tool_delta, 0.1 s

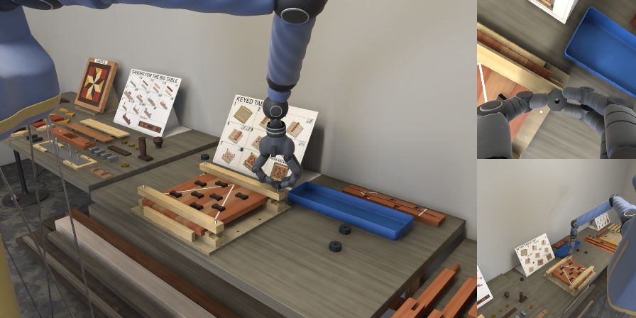R 114 622 1323, 4 100 8, 95 -2 -30, 23, tips 0 -24 158, 15 19 160, -15 24 160. Base. Camera 724, -1 37 93, 100 2 0

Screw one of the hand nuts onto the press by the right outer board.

R500500500500501500485t500509496i500492496m500489495 B500500500
